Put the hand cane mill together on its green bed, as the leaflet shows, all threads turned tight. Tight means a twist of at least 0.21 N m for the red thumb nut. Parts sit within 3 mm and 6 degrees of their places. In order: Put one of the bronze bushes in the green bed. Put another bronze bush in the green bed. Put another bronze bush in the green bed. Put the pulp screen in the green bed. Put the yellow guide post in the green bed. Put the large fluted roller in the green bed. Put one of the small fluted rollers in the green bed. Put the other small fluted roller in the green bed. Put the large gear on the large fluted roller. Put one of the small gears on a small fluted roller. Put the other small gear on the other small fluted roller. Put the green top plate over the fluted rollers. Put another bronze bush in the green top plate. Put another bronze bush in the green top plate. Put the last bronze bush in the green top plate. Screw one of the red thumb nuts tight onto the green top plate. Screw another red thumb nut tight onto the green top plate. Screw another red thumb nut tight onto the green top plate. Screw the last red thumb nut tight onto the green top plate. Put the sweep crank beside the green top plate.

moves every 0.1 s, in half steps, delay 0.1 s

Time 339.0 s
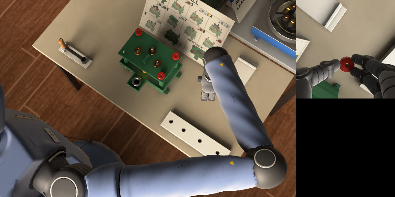C574 R541899375500600501504501400020t500478675i515521678m485520678e563771278

R421434535500426500500
R415446537500426500500
R411454538500426500500
R409458538500426502500e477466564
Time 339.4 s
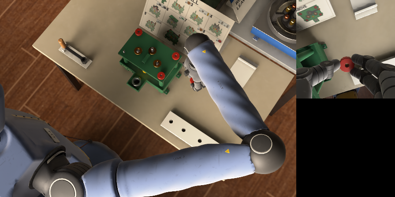C574 R525885382500600501557500418020t500478675i515521678m485520678e560760287

R409462538498426502500e473460568
R407464538500426500500
R405466538500426502500
R405472538500426502500
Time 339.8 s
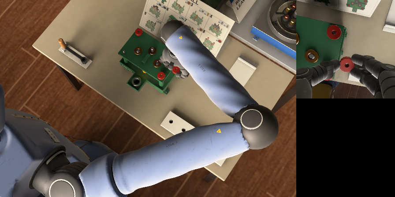C574 R506877391501600500592499461020t500478675i515521678m485520678e554751303

R405478540500428502500e463474573
R401484540500428502500e457472577
R401488540502426500500
R401492538502426500500
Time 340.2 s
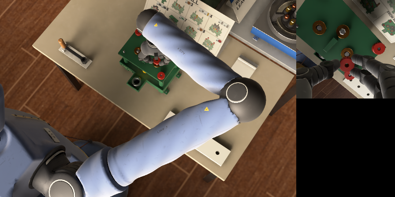C574 R483873401500600500598500522020t500478675i515521678m485520678e542743324

R401496538500430502500
R405504536500444502500
R411510534500462502500e453502571
R436518523500480500500
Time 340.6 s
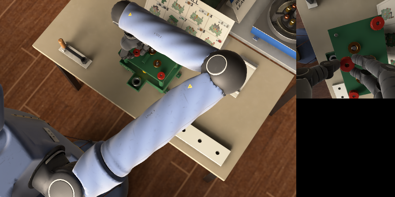C574 R463873409500600500577500564020t500478675i515521678m485520678e530742342

R462522513
R486516504502500502500
R496504500502500502500
hold
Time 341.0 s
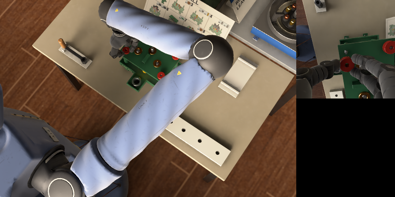C574 R456877412500600499573500568020t500478675i515521678m485520678e528744346

R496498500
hold
hold
hold
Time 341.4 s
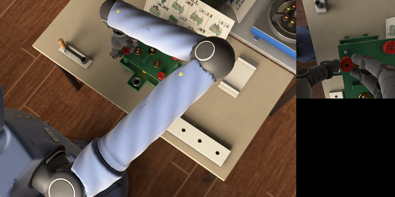C574 R456877412500600500573500568020t500478675i515521678m485520678e528744346

hold
R498498500
hold
hold
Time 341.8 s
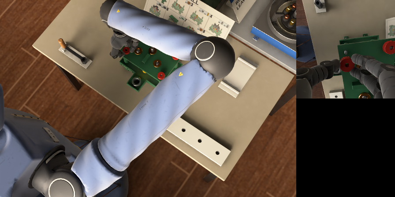C574 R456877412500600500573500568020t500478675i515521678m485520678e528744346

R484504510
R474510518
R480514514
R492512504
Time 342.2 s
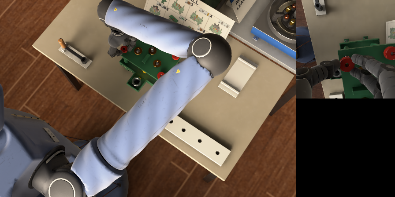C574 R453879414500600500573500568020t500478675i515521678m485520678e526745349

R498510498
R498506498
R496506498
R496506500
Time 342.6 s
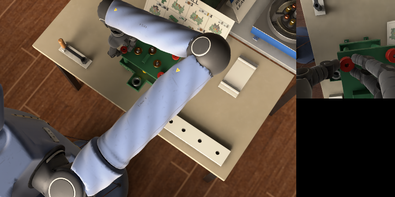C574 R453881414500600500573500568020t500478675i515521677m485520678e526747350

R496506500
hold
hold
hold
hold
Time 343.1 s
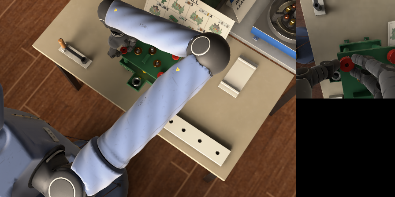C574 R453882414500600500573500568020t500478675i515521678m485520678e526748351

R498502500
R498506500
R498508500
R498506500500506498500
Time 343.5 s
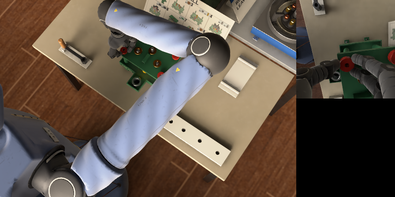C574 R453884415500600500573500568020t500477676i515521677m485519677e526749351

R498504500500540498500
R496504502500578500500e510526500
R498504502498596500500
R498502502498598500500
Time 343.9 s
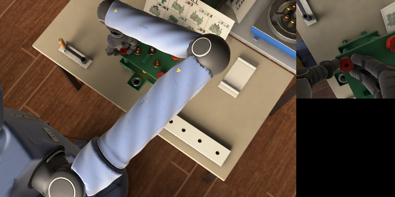C574 R453884415500600500596500527020t500477676i515520677m485519677e527752352

R498502502500598500500
R498504502500598500500e512530498
R498502502500598500500
R498502502500598500500
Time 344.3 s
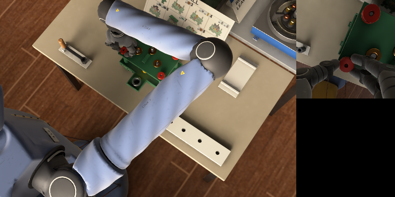C574 R452884415500600500590500457020t500477676i515520677m485519677e529757351

R500502504500600500500e510528498
R500502504498600500500
R500502502498598500500
R500502502500598500500
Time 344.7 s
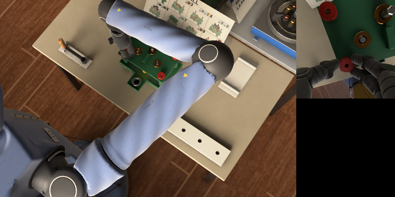C574 R453884416500600500538500407020t500477676i515520677m485520678e531763351

R502502502500598498500e512528496
R502502502500598498500
R502502502500598500500e508524496
R502502500500598500500
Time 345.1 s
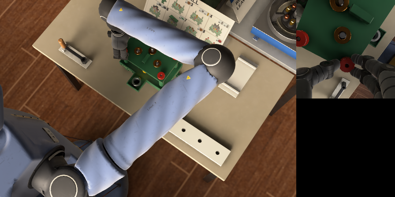C574 R453884416500600500475500403020t500478675i515521677m485520678e533767351

R502502500500598498500
R502502500500596498500e508522496
R502502500500592500500e502498496
R502502498500594500500e498480496
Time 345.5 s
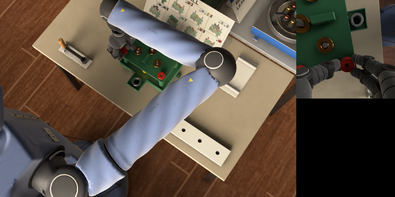C574 R453884416500600500418500443020t500478675i515521677m485520678e534771350

R500502498498596498500
R500502498498596498500
R500502498500594500500e506520496
R500502498500592500500e504508496
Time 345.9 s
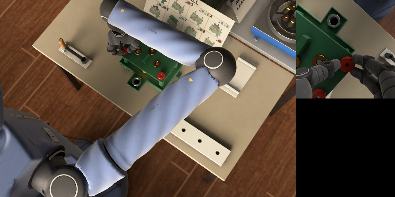C574 R454884415499600500402499518020t500478675i515522678m485520678e535770349

R500502498500592498500e496482500
R498502498498592498500e496486502
R498502498498592498500
R498502500500594500500e504518498
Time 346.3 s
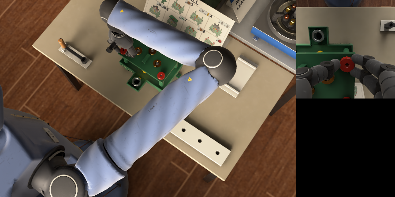C574 R453884415500600500429500570020t500478675i515521678m485520678e534768350

R498502498500596500500
R498500498498596500500e500504500
R498502500498594500500e492482504
R498502500498586498500
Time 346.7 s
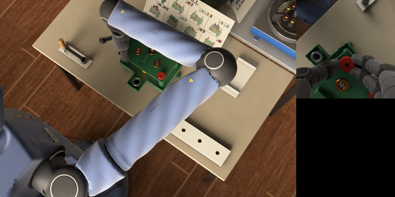C574 R453884414500600500491500600020t500478676i515521677m485519677e534770349

R498500498500554498500
R500500498500520500500
hold
hold
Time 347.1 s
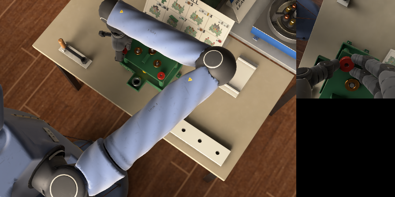C574 R453884414500600500523500597020t500477676i515521677m485519677e534769350

R500498502t500508497i500493498m500494498e498488500
R502496502t500499500i500499500m500499500e494476500
Rt500499500i500502500m500502500e496486500
R500498500500494500500t500499500i500503500m500503500e498488498
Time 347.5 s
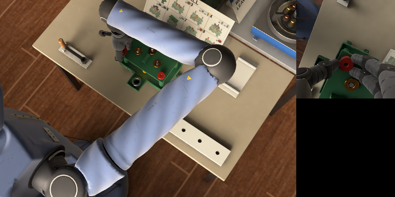C574 R453884415500600500523500597023t500474676i515521678m485519677e533766350

R500498500500466500500t500498500i500504500m500504500e492472500
R500498500500436500500
R498496500500420500500t500499499i500502500e494480500
R496498500500412500500i500502500m500503500
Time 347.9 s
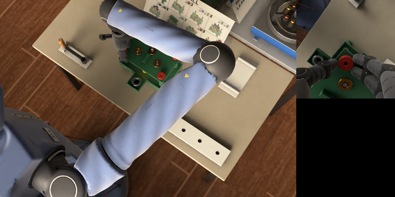C574 R454884415500600500483500599029t500472676i515525678m485523678e531760350

R496496502502406500500t500500501m500503500e492476500
R498498500502402500500t500499501m500503500
R498498500500402500500e492478500
R498498500500404500500i500501500
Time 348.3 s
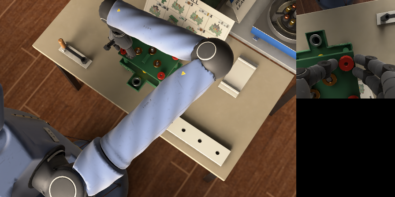C574 R454884415500600500422500563032t500472677i515526678m485526678e529755351

R496496502502408500500e490480502
R496498500500412500500e500496500
R496498500500412500500
R496498500500406500500
